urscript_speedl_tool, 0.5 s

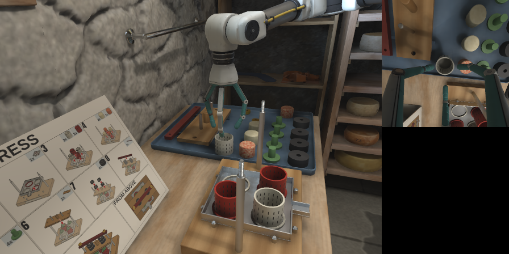R 82 354 715, 0 100 0, 70 0 -71, 69, tips 0 -41 199, 36 21 199, -35 21 199. Base. Camera 453, -3 43 90, 100 6 0

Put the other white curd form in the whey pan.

speedl(in_tool([0.002, -0.002, 0.014, 0.00, 0.01, 0.00]), a=5)
rq_move(153)
set_thumb([0.000, 0.000, 0.000])
set_index([0.000, 0.000, 0.000])
set_middle([0.000, 0.000, 0.000])
set_base([0.000, 0.000, 0.000])
